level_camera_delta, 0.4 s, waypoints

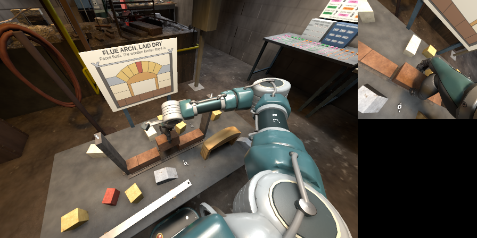R -61 522 335, 12 96 -24, -44 27 86, 51, tips 15 16 125, 24 82 126, 7 82 125, -10 42 56, -22 42 51. Base. Camera 683, 0 75 66, 100 0 0

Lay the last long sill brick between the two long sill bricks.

R497519497500500500486t503539488i499479497m499477494r500500500l500500500 B500500500
